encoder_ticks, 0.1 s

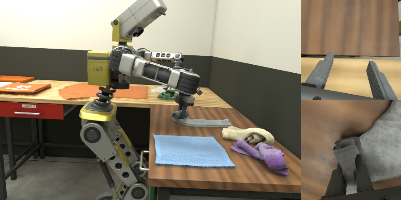R joints 77 27 -91 109 81 -82 52, 359 -32 820, -6 11 -99, 50 -86 -13, 14. L joints 82 79 -82 108 115 -83 -75, 368 291 919, -10 -46 -88, -98 22 0, 55. Torso joints 354. Base. Camera 135 -1266 1184, 5 97 -22, 100 -4 5
2923,2350,1012,3289,2972,1118,2644,14,2980,2942,1118,3277,3362,1105,1194,55,354,0,0,2048

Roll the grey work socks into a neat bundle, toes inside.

2917,2376,1037,3290,3005,1135,2611,26,2980,2942,1118,3277,3362,1105,1194,55,354,0,0,2048
